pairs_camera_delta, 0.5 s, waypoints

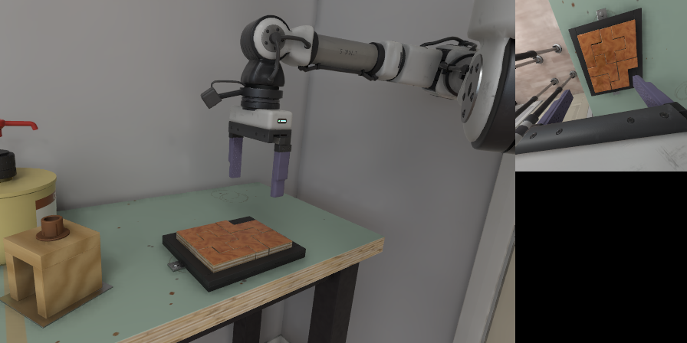R -5 13 558, -8 97 24, -61 -24 76, 110. Camera 299, 7 -97 -25

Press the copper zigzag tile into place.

done
